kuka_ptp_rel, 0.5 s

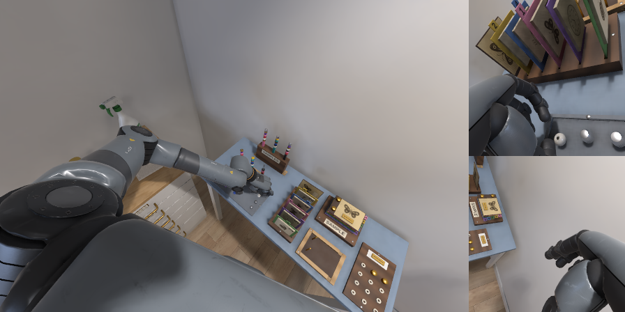R joints 62 138 -79 68 -43 86 112, 254 -682 1361, -26 -12 -96, 93 24 -28, 96, tips 17 -13 122, 29 106 123, 6 107 125, -18 107 121. L joints 49 46 -93 96 54 -20 1, 471 37 832, 1 1 -100, -30 95 0, 11, tips 17 -28 107, 26 -65 109, 6 -44 75, -13 -40 67. Torso joints 812. Base. Head 22 53. Camera 120 27 1558, 56 23 -80, 37 -93 0

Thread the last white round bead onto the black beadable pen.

R: PTP_REL {A1 -0.04, A2 -0.14, A3 0.03, A4 -0.13, A5 -0.02, A6 0.01, A7 0.01}
L: PTP_REL {A1 -0.54, A2 -1.40, A3 -0.57, A4 -2.40, A5 0.47, A6 1.19, A7 -1.00}
L: GRIP(11.2)
